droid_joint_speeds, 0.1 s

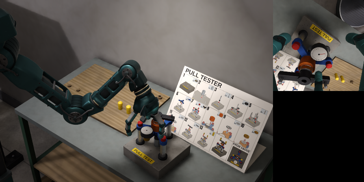R joints 49 34 103 -26 -103 -152, 358 -393 225, 0 -1 -100, 1 100 -1, 115, tips 0 -67 152, 58 33 153, -55 32 153. Torso joints 797. Base. Camera -564 -1063 1271, 63 49 -61, 61 -79 -1

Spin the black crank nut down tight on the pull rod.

[-0.01, -0.01, 0.01, -0.01, -0.01, 0.01, 0.21, 0.000, 0.000, 0.000, 0.000, 0.000, 0.000, -0.010, 0.001, -0.009, 0.000, 0.000, 0.000, 0.00]
